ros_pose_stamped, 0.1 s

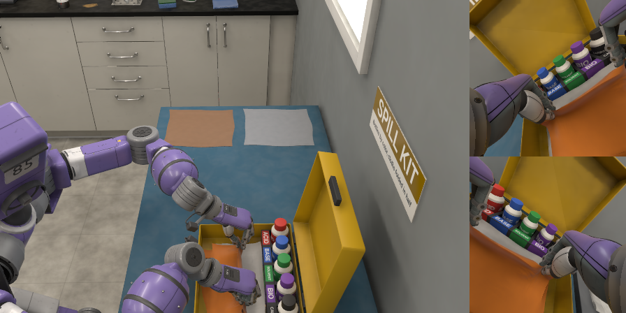R 662 -92 860, 16 1 -99, 99 1 16, 0, tips 14 40 125, 25 49 125, 8 53 126, -10 43 55. L 659 88 859, 16 1 -99, -99 -1 -16, 0, tips 15 -37 125, 23 -48 125, 5 -48 126, -10 -43 56. Base. Camera 635 -766 1838, 0 78 -62, 100 -1 0
right_pose: {position: {x: 0.6621, y: -0.0917, z: 0.8602}, orientation: {x: 0.701, y: 0.708, z: 0.058, w: 0.054}}
right_gripper: {position: 0.0000}
right_thumb: {thumb_x: 0.0143, thumb_y: 0.0396, thumb_z: 0.1252}
right_index: {index_x: 0.0249, index_y: 0.0491, index_z: 0.1252}
right_middle: {middle_x: 0.0079, middle_y: 0.0525, middle_z: 0.1259}
right_ring: {ring_x: -0.0102, ring_y: 0.0431, ring_z: 0.0554}
left_pose: {position: {x: 0.6591, y: 0.0880, z: 0.8588}, orientation: {x: -0.708, y: 0.702, z: -0.053, w: 0.059}}
left_gripper: {position: 0.0000}
left_thumb: {thumb_x: 0.0149, thumb_y: -0.0370, thumb_z: 0.1252}
left_index: {index_x: 0.0234, index_y: -0.0482, index_z: 0.1250}
left_middle: {middle_x: 0.0046, middle_y: -0.0478, middle_z: 0.1263}
left_ring: {ring_x: -0.0098, ring_y: -0.0433, ring_z: 0.0555}
base: {forward: 0.0000, left: 0.0000, turn_left: 0.000}

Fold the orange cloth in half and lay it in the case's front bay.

right_pose: {position: {x: 0.6681, y: -0.0921, z: 0.8537}, orientation: {x: 0.701, y: 0.708, z: 0.062, w: 0.061}}
right_thumb: {thumb_x: 0.0179, thumb_y: 0.0654, thumb_z: 0.1144}
right_index: {index_x: 0.0205, index_y: 0.0383, index_z: 0.1204}
right_middle: {middle_x: 0.0055, middle_y: 0.0405, middle_z: 0.1193}
right_ring: {ring_x: -0.0102, ring_y: 0.0423, ring_z: 0.0561}
left_pose: {position: {x: 0.6653, y: 0.0880, z: 0.8529}, orientation: {x: -0.707, y: 0.702, z: -0.057, w: 0.062}}
left_gripper: {position: 0.0001}
left_thumb: {thumb_x: 0.0173, thumb_y: -0.0618, thumb_z: 0.1154}
left_index: {index_x: 0.0200, index_y: -0.0373, index_z: 0.1204}
left_middle: {middle_x: 0.0051, middle_y: -0.0361, middle_z: 0.1195}
left_ring: {ring_x: -0.0098, ring_y: -0.0434, ring_z: 0.0555}
base: {forward: 0.0000, left: 0.0002, turn_left: 0.000}
